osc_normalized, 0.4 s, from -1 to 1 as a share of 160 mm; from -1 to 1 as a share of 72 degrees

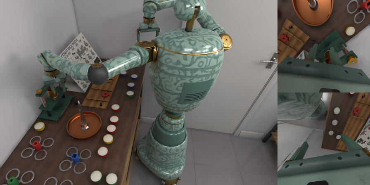R 236 159 374, 0 -2 -100, 0 100 -2, 110. L 79 720 210, 3 0 -100, -10 100 -1, 41. Base. Camera -765 526 892, 71 -23 -67, -28 -96 4

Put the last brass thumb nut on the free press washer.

[0.000, 0.000, 0.000, 0.000, 0.000, 0.000, -1.00, -0.003, -0.015, -0.020, -0.003, -0.001, 0.000, 0.26, 0.000, 0.000, 0.000]
